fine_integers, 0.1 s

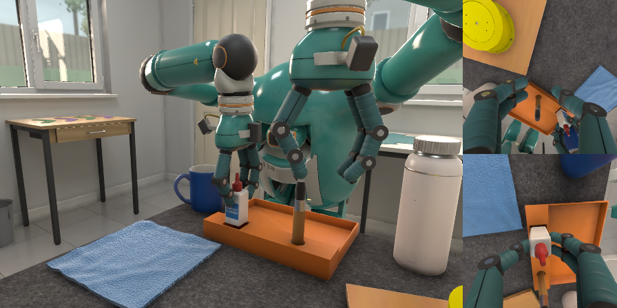R 515 65 92, -8 -2 -100, -100 6 8, 27, tips 0 -22 145, 12 22 147, -12 22 146. L 620 243 189, 0 1 -100, 52 -86 -1, 37, tips 0 28 145, 12 -27 146, -12 -27 146. Base. Camera 966 331 273, -83 -51 -20, -53 85 1
51496,6535,9157,21084,-22365,-644,2698,0,-2194,14529,1151,2197,14676,-1151,2229,14619,61969,24311,18945,-30190,-8386,-54,3741,0,2763,14539,1151,-2688,14645,-1151,-2689,14645,0,0,0

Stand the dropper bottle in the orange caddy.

51498,6535,8556,21101,-22370,-615,1210,0,-848,14078,1151,1136,14396,-1152,1280,14354,61962,24303,18954,-30190,-8385,-55,3784,0,2792,14545,1151,-2724,14653,-1151,-2724,14653,0,0,0
